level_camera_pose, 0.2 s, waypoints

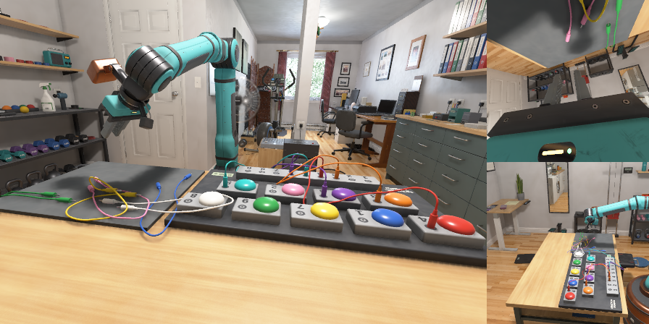R -363 122 647, -64 72 27, -39 0 -92, 24. Base. Camera 289, 1 29 96, 100 -3 0
R409530412436572527461500408024 B500500500

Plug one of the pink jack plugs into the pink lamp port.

R396542413438564546440500420024
